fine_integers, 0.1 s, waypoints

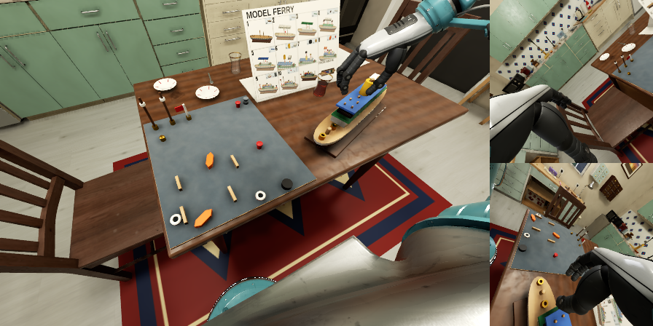R 430 -437 210, 0 -1 -100, 58 82 0, 42, tips 15 19 124, 24 75 125, 6 76 126. L 417 380 400, 0 0 -100, -100 0 0, 96, tips 15 12 123, 21 -106 124, 4 -106 125. Base. Head -26 54. Camera 203 -31 439, 52 -25 -81, -43 -90 0
42998,-43667,21014,9516,29883,-71,4157,1512,1887,12402,2372,7527,12520,620,7561,12553,41675,37994,40005,22221,-22203,-24,9600,1521,1197,12310,2117,-10566,12424,410,-10620,12530,0,0,0,-4483,9491

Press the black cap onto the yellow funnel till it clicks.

39772,-34597,18304,4911,31059,96,4196,1527,1860,12404,2394,7553,12524,618,7588,12520,41740,37884,40012,22223,-22204,-16,9600,1521,1197,12310,2118,-10566,12424,410,-10620,12529,54,26,4,-4461,9496
